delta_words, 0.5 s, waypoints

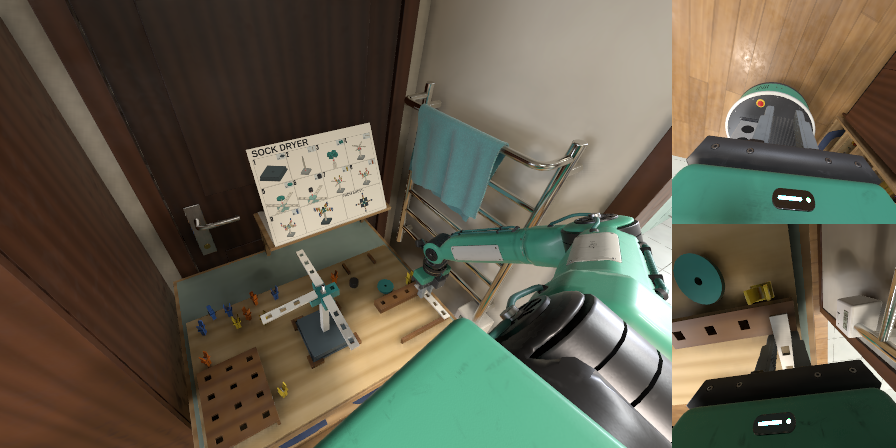R 293 817 580, -1 100 0, 89 1 46, 21. L -291 953 -367, 0 100 0, -63 0 77, 30. Base. Head -38 42. Camera 1658, 0 66 75, 100 0 0

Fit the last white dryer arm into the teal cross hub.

R left 25 up 55 near 5 ccw 8 close 11 L right 0 tipaway 0 B500499500 E500500
